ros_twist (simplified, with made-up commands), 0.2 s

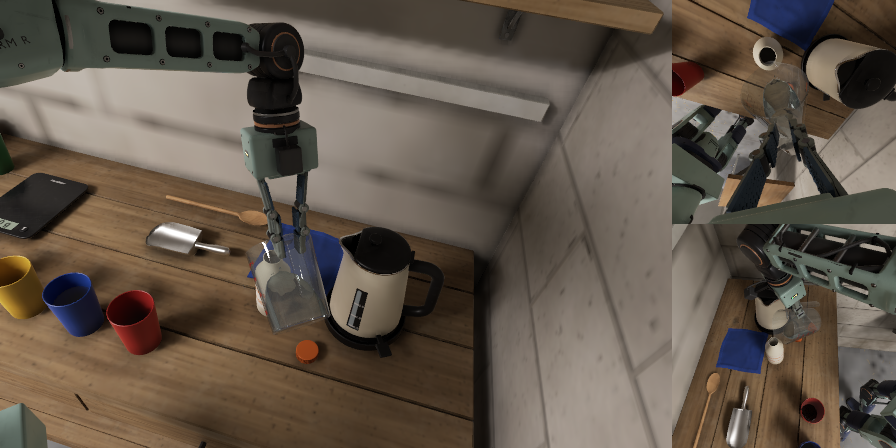R 492 197 294, -3 -31 -95, 99 -12 1, 21. Camera 283 -209 764, 43 59 -68, 86 -51 10

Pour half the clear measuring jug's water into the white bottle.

twist: {linear: {x: 0.002, y: 0.026, z: 0.011}, angular: {x: -0.18, y: 0.02, z: 0.04}}
gripper: {position: 0.000}
